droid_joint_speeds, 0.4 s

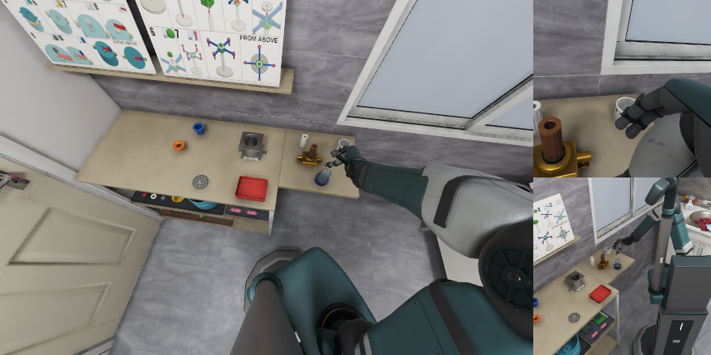R joints -50 18 128 -13 44, 373 428 155, -14 48 -86, 96 28 0, 60, tips 15 9 124, 21 84 126, 4 84 125. Torso joints 628. Base. Head 61 64. Camera -31 227 739, 21 39 -90, 88 -48 0

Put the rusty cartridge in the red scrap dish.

[-0.13, 0.25, -0.45, 0.21, 0.01, 0.37, 0.000, 0.000, 0.000, 0.000, 0.000, 0.000, 0.000, 0.000, 0.000, 0.000, 0.000, 0.000, 0.000, 0.00, 0.00]
